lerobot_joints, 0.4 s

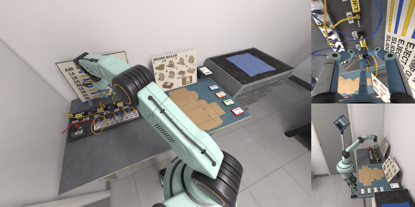R joints -31 53 49 -10 72 73, 601 321 182, 11 -9 -99, 76 -63 14, 27, tips 0 -22 147, 19 11 146, -19 11 147. Torso joints 315. Base. Head -20 53. Camera 39 185 709, 56 -21 -80, -34 -94 0
{"j1.pos": -30.9, "j2.pos": 52.8, "j3.pos": 48.6, "j4.pos": -10.2, "j5.pos": 72.2, "j6.pos": 73.4, "grip.pos": 19, "thumb_x.pos": 0.0, "thumb_y.pos": -21.7, "thumb_z.pos": 146.6, "index_x.pos": 18.6, "index_y.pos": 10.9, "index_z.pos": 146.4, "middle_x.pos": -18.5, "middle_y.pos": 10.5, "middle_z.pos": 146.5, "t1.pos": 315.1, "forward.pos": 0.0, "left.pos": 0.0, "turn_left.pos": 0.0, "pan.pos": -20.1, "tilt.pos": 53.1}

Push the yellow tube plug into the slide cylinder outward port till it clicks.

{"j1.pos": -30.9, "j2.pos": 50.7, "j3.pos": 49.3, "j4.pos": -9.5, "j5.pos": 73.8, "j6.pos": 70.7, "grip.pos": 19, "thumb_x.pos": 0.0, "thumb_y.pos": -21.6, "thumb_z.pos": 146.6, "index_x.pos": 18.6, "index_y.pos": 10.9, "index_z.pos": 146.2, "middle_x.pos": -19.2, "middle_y.pos": 11.0, "middle_z.pos": 146.3, "t1.pos": 315.1, "forward.pos": 0.0, "left.pos": 0.0, "turn_left.pos": 0.0, "pan.pos": -20.0, "tilt.pos": 53.1}
